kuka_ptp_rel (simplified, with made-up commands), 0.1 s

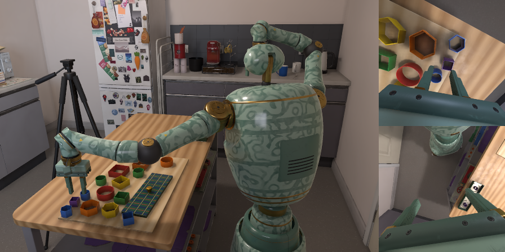R joints 150 34 -91 101 -95 135 -157, 386 -138 395, 0 0 -100, 0 100 0, 110. L joints 133 114 -101 59 113 -122 -38, 154 791 68, 0 -1 -100, 41 91 0, 39. Torso joints 225. Base. Camera -899 747 695, 87 -34 -36, -37 -93 -2

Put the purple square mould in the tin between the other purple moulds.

R: PTP_REL {A1 0.05, A2 0.14, A3 0.04, A4 0.14, A5 0.02, A6 0.02, A7 0.02}
L: PTP_REL {A1 -0.10, A2 0.15, A3 0.20, A4 0.28, A5 0.05, A6 -0.15, A7 0.17}
SET_base({forward -2.6, left 5.6, turn_left 0.04})
